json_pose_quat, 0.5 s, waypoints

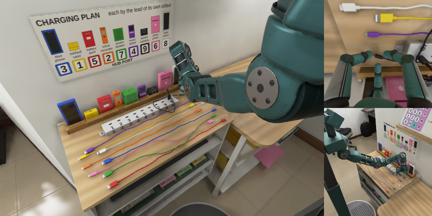R 568 -246 38, 7 2 -100, 50 86 6, 32, tips 0 -24 153, 21 12 153, -21 12 152. Base. Camera 10 283 592, 61 -42 -67, -55 -83 1
{"arm": {"position": [0.568, -0.246, 0.038], "rotation": [0.033, 0.260, 0.965, 0.020], "gripper": 0.032, "thumb": [0.000, -0.024, 0.153], "index": [0.021, 0.012, 0.153], "middle": [-0.021, 0.012, 0.152]}, "base": [0.000, 0.000, 0.000]}

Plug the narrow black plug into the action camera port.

{"arm": {"position": [0.572, -0.237, 0.036], "rotation": [0.009, 0.339, 0.941, 0.002], "gripper": 0.033, "index": [0.021, 0.013, 0.153], "middle": [-0.021, 0.013, 0.152]}}
